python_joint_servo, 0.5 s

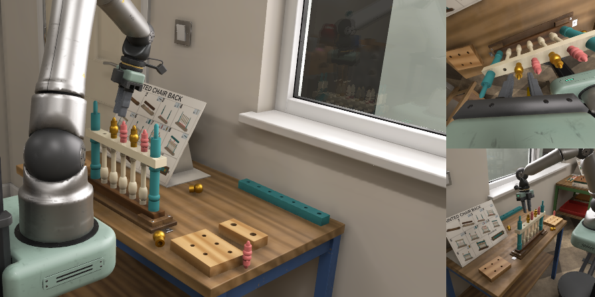R joints -48 24 -16 97 18 71 40, 405 314 274, -24 6 -97, -25 -97 0, 29. Torso joints 491. Base. Camera -441 -921 657, 68 66 -31, 71 -70 7
arm.servo_j([-0.838, 0.416, -0.283, 1.687, 0.316, 1.247, 0.693])
arm.gripper.move(0.029)
torso.move(0.491)
base.move(0.000, 0.000, 0.000)

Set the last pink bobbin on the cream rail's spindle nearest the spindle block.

arm.servo_j([-0.708, 0.345, -0.332, 1.788, 0.222, 1.182, 0.473])
